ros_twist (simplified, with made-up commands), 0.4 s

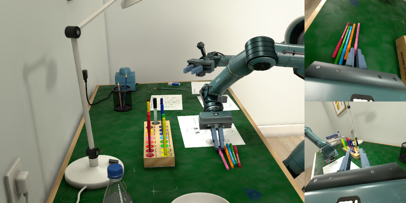R 539 -164 178, 54 84 0, 84 -54 -1, 26. L 465 224 19, -5 76 -65, 100 6 -1, 8. Base. Camera 624 1404 594, 5 -94 -33, -100 -3 -4

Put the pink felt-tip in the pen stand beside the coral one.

right_twist: {linear: {x: 0.000, y: 0.000, z: 0.000}, angular: {x: 0.00, y: 0.00, z: 0.00}}
right_gripper: {position: 0.026}
left_twist: {linear: {x: 0.034, y: -0.019, z: 0.072}, angular: {x: -0.17, y: -0.12, z: 0.10}}
left_gripper: {position: 0.000}
cmd_vel: {linear: {x: 0.000, y: 0.000}, angular: {z: 0.000}}
